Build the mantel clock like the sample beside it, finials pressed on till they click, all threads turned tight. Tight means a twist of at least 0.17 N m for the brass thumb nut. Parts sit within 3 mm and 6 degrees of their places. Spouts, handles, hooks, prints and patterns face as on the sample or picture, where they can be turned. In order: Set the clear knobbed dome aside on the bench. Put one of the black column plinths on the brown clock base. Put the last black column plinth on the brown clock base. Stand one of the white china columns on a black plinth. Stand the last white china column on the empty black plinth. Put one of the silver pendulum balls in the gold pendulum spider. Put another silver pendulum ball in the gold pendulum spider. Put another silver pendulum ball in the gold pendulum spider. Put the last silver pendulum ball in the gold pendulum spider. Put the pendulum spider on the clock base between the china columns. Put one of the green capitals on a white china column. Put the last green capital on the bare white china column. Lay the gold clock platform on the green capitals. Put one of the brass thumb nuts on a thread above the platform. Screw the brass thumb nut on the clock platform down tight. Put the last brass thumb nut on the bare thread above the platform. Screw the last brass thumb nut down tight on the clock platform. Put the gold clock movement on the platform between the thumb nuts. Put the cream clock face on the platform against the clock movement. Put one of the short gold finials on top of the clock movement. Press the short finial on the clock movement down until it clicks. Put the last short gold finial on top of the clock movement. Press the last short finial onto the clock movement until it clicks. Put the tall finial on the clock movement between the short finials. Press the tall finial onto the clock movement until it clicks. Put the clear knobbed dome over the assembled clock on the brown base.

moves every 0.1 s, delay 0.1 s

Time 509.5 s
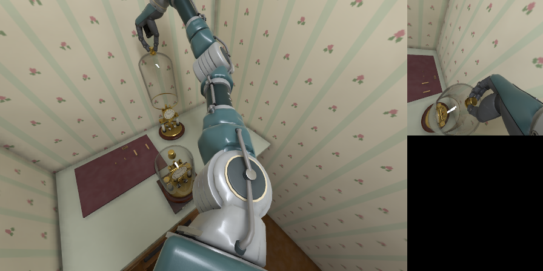C549 R438547415500600500402500520013t516532624i524560626m507560625r489543556l478542551e501542355 E427549

R501522497
R501527498
R501530498e516510500
R501529497
R502525497
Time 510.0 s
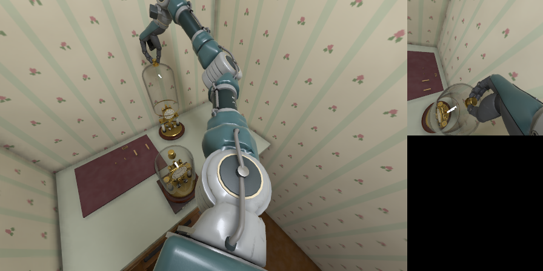C549 R437560415500600500402500520013t516532624i524560626m507560625r489543556l478542551e508549356 E427549

R501519497t501518494m499493497
R501513498
R501506498
hold
hold
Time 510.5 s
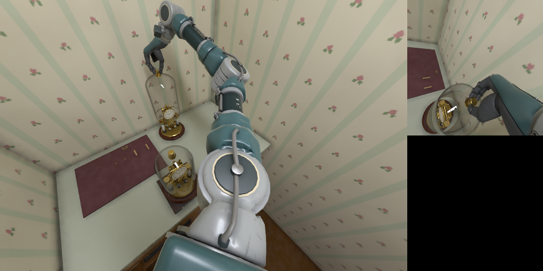C549 R437570415500600500402500520013t515532624i524560626m506560625r489543556l478542551e514551355 E427549

hold
hold
hold
R501497497
hold
